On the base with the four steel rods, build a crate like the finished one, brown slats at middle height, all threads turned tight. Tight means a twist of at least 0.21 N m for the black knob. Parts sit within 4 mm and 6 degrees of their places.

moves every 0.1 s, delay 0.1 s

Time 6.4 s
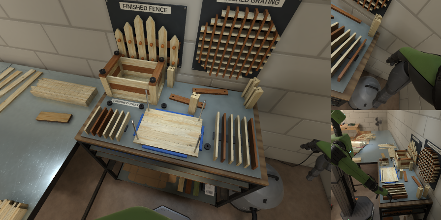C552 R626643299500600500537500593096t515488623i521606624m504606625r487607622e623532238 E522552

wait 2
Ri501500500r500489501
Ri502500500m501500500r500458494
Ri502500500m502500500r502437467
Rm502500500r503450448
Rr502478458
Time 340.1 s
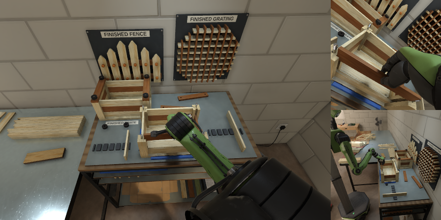C547 R510649351506600503495497600004t515538625i525556626m505557625r489543556e562635285 E465547

R500508500e500508500
R500516499e500517500
R500523499e500522499
R500527500e501522497
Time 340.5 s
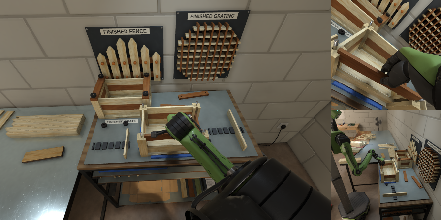C547 R511649351506600503495497600004t515538625i525556626m505557625r489543556e562635285 E465547

R500526500e501522498
R499523499e500522499
R500523499e500522499
R500521500e499522501
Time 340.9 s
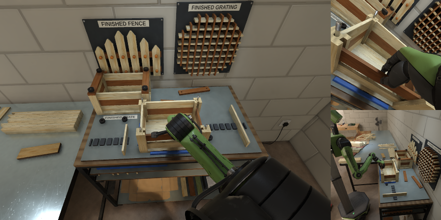C547 R511650351506600503495497600004t515538625i525556626m505557625r489543556e562635284 E465547

R499515500e498521503
hold
hold
Rt503526489i496485494
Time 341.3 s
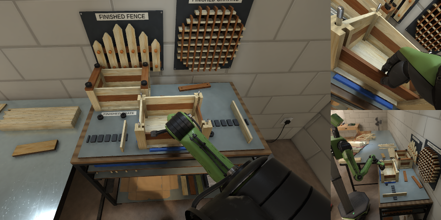C547 R510649351506600503495497600004t515538625i525556626m505557625r489543556e562635285 E465547

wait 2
R500501500t501515495i497492497m500493497
Rt500501500i499499500m500499500
Rt500499500i500501500m500501500
Rt500498500i500503500m500503500
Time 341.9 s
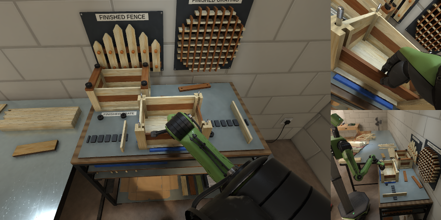C547 R510649351506600503495497600006t515536625i525557626m505557626r489543556e562635285 E465547

Rt500497499i500504499m500504499
Rt500494499i500508499m500507499r500499502
Rt500493500i499507500r500499505
Rm501504500r501498507
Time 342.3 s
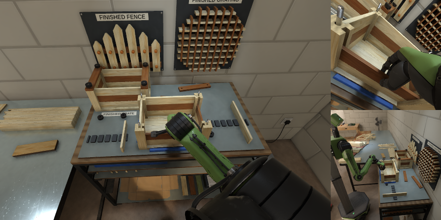C547 R510649351506600503495497600019t515530624i525565625m505564625r489542558e562635285 E465547

Rr501498506
Rt500499500i499500500r500499505
Rr500500503
hold
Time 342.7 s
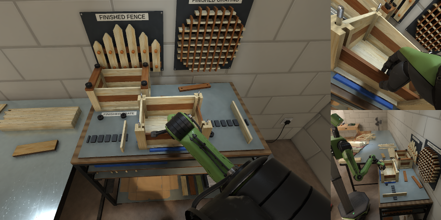C547 R510649351506600503495497600023t515528625i524566626m506566625r490540565e562635285 E465547

Rr500500501
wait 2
R500498500
R500492500e500493500
R500484500e500484500
R500478500e500479500
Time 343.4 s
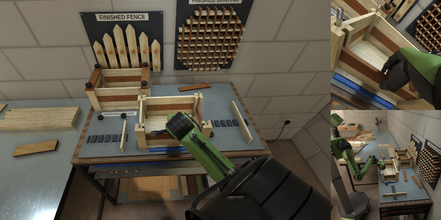C547 R510648351506600503495497600023t515528625i524566626m506566625r490540566e562634285 E465547

R500473499e499478502
R500474500e499478502
R500477500e500478501
R500479500e500478500
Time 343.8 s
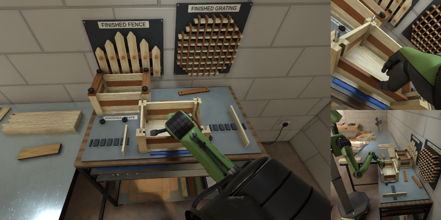C547 R510647351506600503495497600023t515528625i524566626m506566625r490540566e561634286 E465547

R500479500e500479499
R500483500e502479497
R500490500e502485496
hold
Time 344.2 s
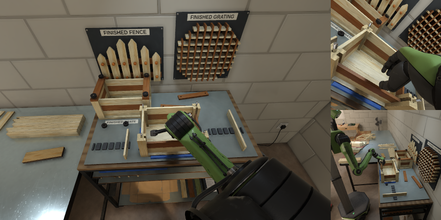C547 R510648351506600503495497600023t515528625i524566626m506566625r490540566e562635285 E465547

R500500500
hold
hold
hold
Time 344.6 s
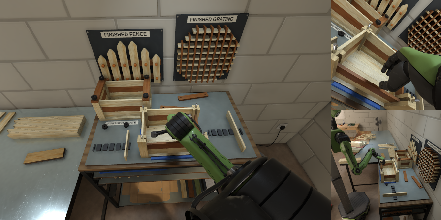C547 R510649351506600503495497600023t515528625i524566626m506566625r490540566e562635285 E465547

B500500494
B500500480
B500500465
B500500459
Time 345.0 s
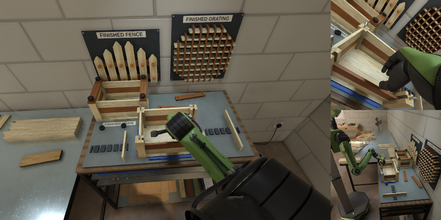C547 R511649351506600503495497600023t515528625i524566626m506566625r490540566e562635285 E465547

R501500499 B500500467
hold
hold
hold
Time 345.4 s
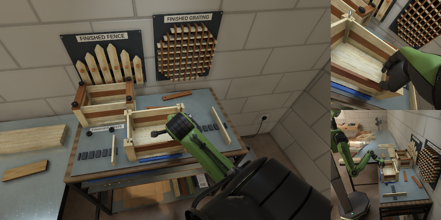C547 R510649351506600503495497600023t515528625i524566626m506566625r490540566e562635285 E465547

hold
hold
hold
hold
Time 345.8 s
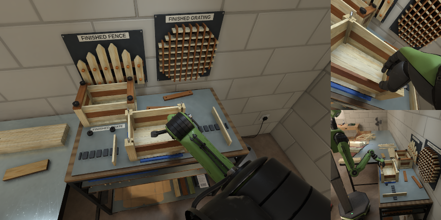C547 R510649351506600503495497600023t515528625i524566626m506566625r490540566e562635285 E465547

hold
R501504505499503500500t500504500i500495500m500496501
R504508511498506500500t500507498i500496499m500498499
R508512518498510500500t500504500i500497500m500497500
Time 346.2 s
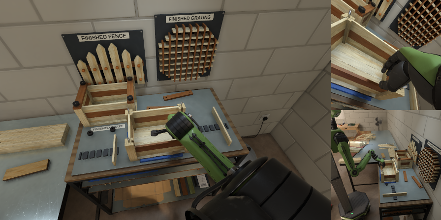C547 R511651353506600501499499600017t515531624i524562626m506563625r490540566e561635287 E465547

R512514524497513501500t501506499i500496499m500497499
R515515528497516501500t501513496i499493498m500493498r500500497
R518514531498518501500t500499500i500501500m500499500r500500501
R521511532499518500500i500503501r500500501
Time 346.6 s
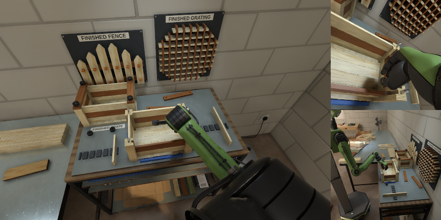C547 R517657364504600496522503598002t516541622i523558624m506558624r490540564e560633293 E465547

R522507532500518500500
R525504532501518500500
R527502530502518500500
R530501528502518500500
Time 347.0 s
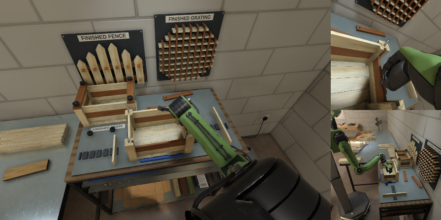C547 R527660378503600495547503588013t515533624i523561626m506561625r490540566e560628302 E465547

R531501526502518500500
R533504522502518500500
R534507517501518499500
R536510513500518499500
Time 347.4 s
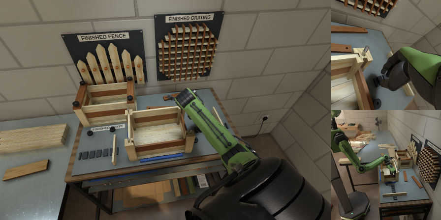C547 R540662388502600497569501572013t515533624i523561626m506561625r490540566e561624308 E465547

R537513510499519498500
R539513507499518498500
R540511506500518498500
R541508506501518498500
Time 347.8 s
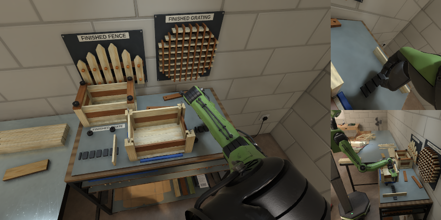C547 R557667392503600495586500551013t515533624i523561626m506561625r490540566e562620312 E465547

R543506506502518497500
R543505505503518497500
R543506503503517498500
R537511502503514499500
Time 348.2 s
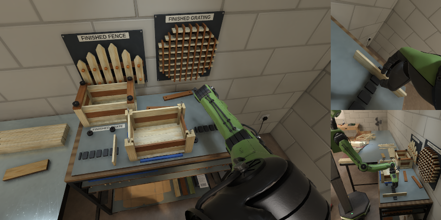C547 R575670394505600497596496526013t515533624i523561626m506561625r490540566e564615316 E465547

R529516500503511500500
R517517499502506501500
R507515499
R501512499501500501500
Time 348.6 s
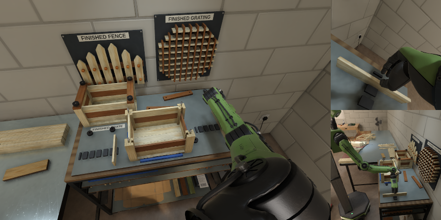C547 R583677394504600499599496516013t515533624i523561626m506561625r490540566e563614318 E465547

R500508499
R500504499
hold
hold
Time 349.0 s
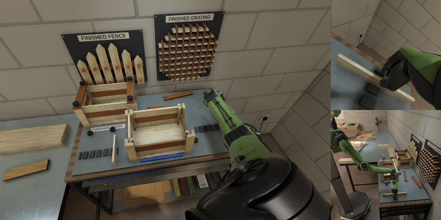C547 R583680394503600500599497516013t515533624i523561626m506561625r490540566e563614318 E465547

hold
R499502499500500500500
R498505499499499501500
R499508499
R499508500500500501500
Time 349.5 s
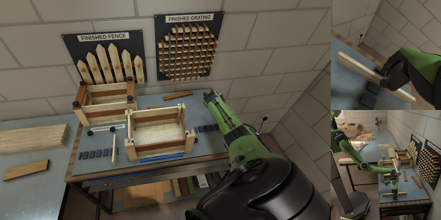C547 R583681394502600499599498517013t515533624i523561626m506561625r490540566e562615318 E465547

R499508500501500501500
R499507500501500501500
R500507499
R500505500500500501500
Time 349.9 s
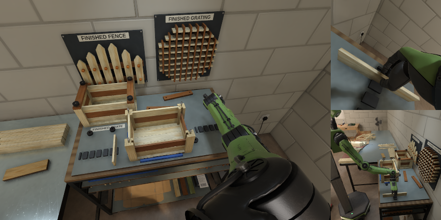C547 R583685394501600500599499517013t515533624i523561626m506561625r490540566e561615318 E465547

R500503500
hold
hold
Rt500503501i500495500m500497501
Rt500504501m500496501
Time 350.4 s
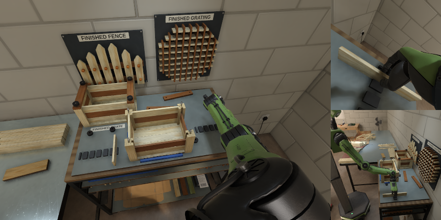C547 R583686394500600500599500517013t515533624i523561626m506561625r490540566e560615318 E465547

Rt500505500i500494500m500495500
Rt500506500i500494500m500494500
R500500500t500503499i500498499m500498499
Rt501508497i499497498m500497498r500500499
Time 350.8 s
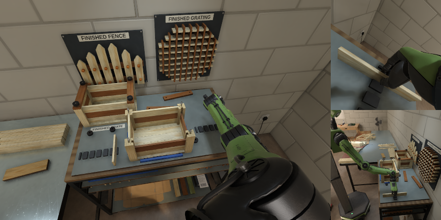C547 R583685394500600500599500517006t515535626i524556627m506556626r490540566e560615318 E465547

Rt501513495i499495497m500496497r500500497
Rt501515495i499493498m500494497
Rt501513496i499493498r500500497
Rr500500497
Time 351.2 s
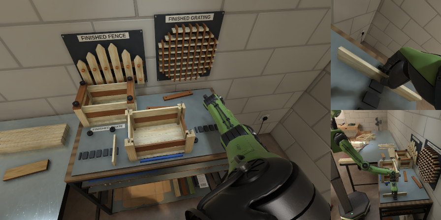C547 R583686394500600500599500517005t515537624i524557626m507557626r490540563e560615318 E465547

Rm499494497
Rr500500497
hold
Rr500501497
R500497500
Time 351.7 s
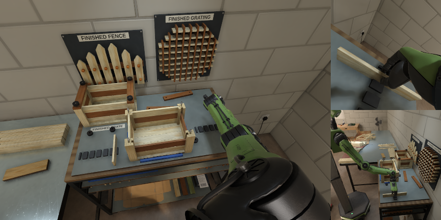C547 R583686394500600500599500517005t515537625i524556626m506557625r490540559e560615318 E465547

R500495500
R499492500499500499500i498493497r500501498
R499490500
R499483501498500498500
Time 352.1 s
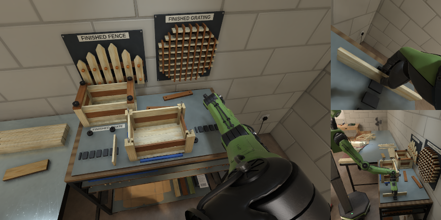C547 R583684394501600499599499517005t515537625i524556626m506557625r490541557e561615318 E465547

R499477501498501498500
R499476500499501497500
R500480500499500498500
R500489500499500499500t502513496r500501500
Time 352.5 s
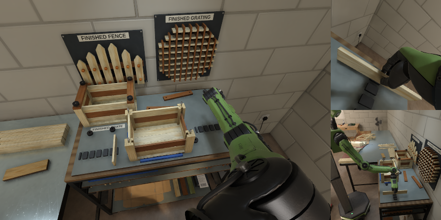C547 R583674394505600497599496516005t515537625i524556625m506557625r490542556e564613318 E465547

R499496500
hold
hold
hold
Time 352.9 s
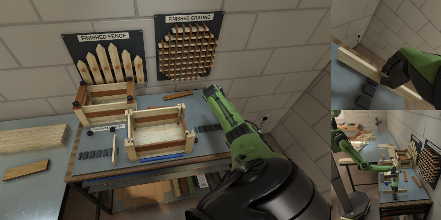C547 R583673394505600496599496516005t515537625i524556625m506557625r490543556e564613319 E465547

hold
R494491504501498500500
R488482509502495500500
R482474513503493501500
R478470513503492501500
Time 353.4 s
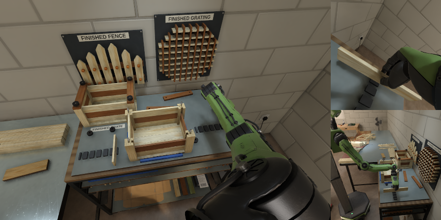C547 R578666398505600499598496522005t515537625i524556625m506557625r490543556e564612319 E465547

R473465513503490501500
R468462511503488501500
R464460507503487501500
R461462503502486501500
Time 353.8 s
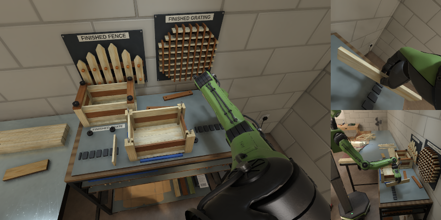C547 R565650402504600504593495537005t515537625i524556625m506557625r490543556e564611320 E465547

R458465497501484501500
R456469492501483501500
R454476485500483501500
R453482479498482501500
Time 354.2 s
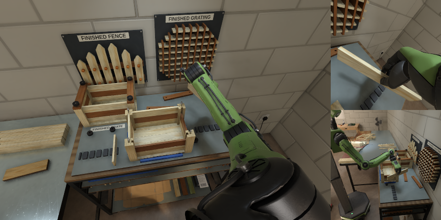C547 R547637399502600506581495559005t515537625i524556625m506557625r490543556e561613319 E465547

R453490475497482501500
R453497472496481501500
R456503470495482501500
R458506469495482502500
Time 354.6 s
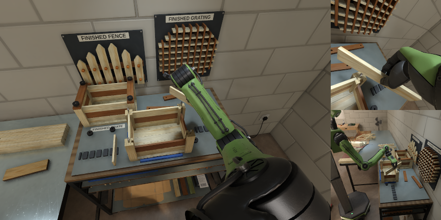C547 R528635387499600501562499578005t515537625i524556625m506557625r490543556e555620315 E465547

R461507471496482502500
R464507473497481501500
R467506476498481501500
R470505478498481501500
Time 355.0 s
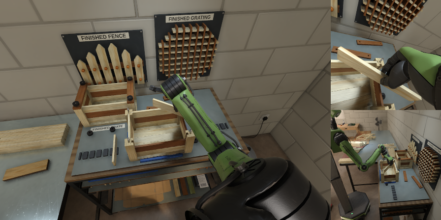C547 R513638375498600497538504592005t515537625i524556625m506557625r490543556e549627309 E465547

R472502479500481500500
R474499478501481500500
R477495475501482500500
R480492471502482499500
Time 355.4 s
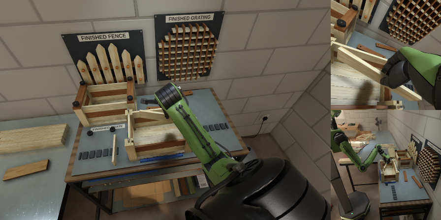C547 R503638367499600497514503599005t515537625i524556625m506557625r490543556e545631304 E465547

R483492466502482499500
R486495464502483499500
R491508472501487500500
R495520483500493500500
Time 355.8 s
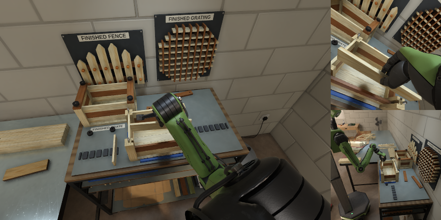C547 R497636352501600500487500599005t515537625i524556625m506557625r490543556e543637293 E465547

R498522493499497500500
R499516498499499501500
R500511500
R500508500
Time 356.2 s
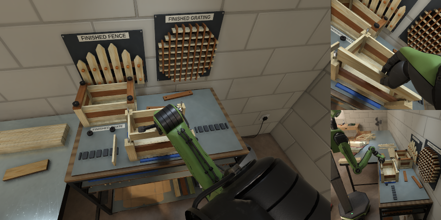C547 R496644350500600499484501599005t515537625i524556625m506557625r490543556e545639287 E465547

hold
hold
R500500500
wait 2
R499502501
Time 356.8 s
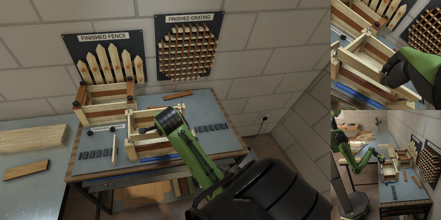C547 R496645350500600499484501599005t515537625i524556625m506557625r490543556e546639286 E465547

R498504501499500500500
R498503501
R499501501
R500502499
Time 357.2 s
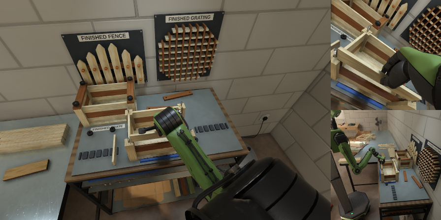C547 R496646351500600498484502599005t515537625i524556625m506557625r490543556e545639286 E465547

R500504498
R500503500
R500501502
R501500501
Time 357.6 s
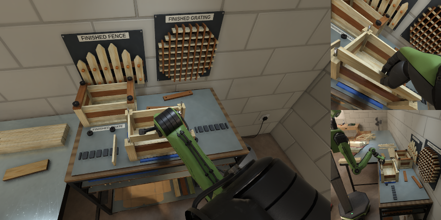C547 R496648350500600498484502599005t515537625i524556625m506557625r490543556e546639285 E465547

R502500499
R502500500
R501501501
R500503500
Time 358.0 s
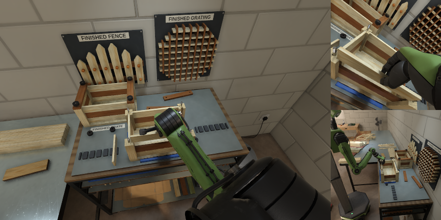C547 R497648351501600499484501599005t515537625i524556625m506557625r490543556e547639286 E465547

R500504499
R499503499
hold
hold
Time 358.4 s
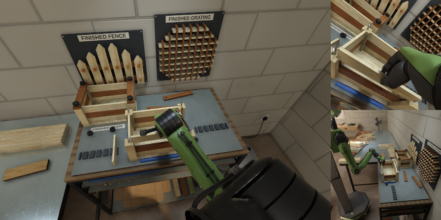C547 R496649351500600499484501599005t515537625i524556625m506557625r490543556e547639285 E465547

hold
Rt503520492i498490496m499492496
Rt504526489i497487495m499489495
hold
